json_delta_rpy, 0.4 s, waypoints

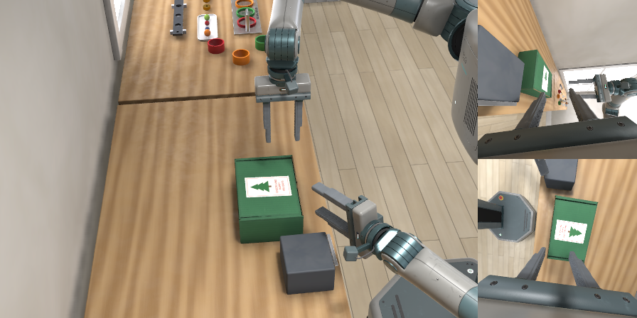R 561 -51 201, 0 0 -100, 100 0 0, 60. L 495 160 168, 52 -84 -15, 13 -10 99, 60. Base. Camera 691 1302 1227, -1 -78 -63, -100 5 -5

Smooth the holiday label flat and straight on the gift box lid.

{"right": {"position": {"x": -3.0, "y": -19.3, "z": 19.7}, "rotation": {"roll": -0.2, "pitch": 0.2, "yaw": 0.0}}, "left": {"position": {"x": -0.1, "y": 0.0, "z": -0.1}}, "base": {"forward": 0.2, "left": 0.0, "turn_left": 0.0}}
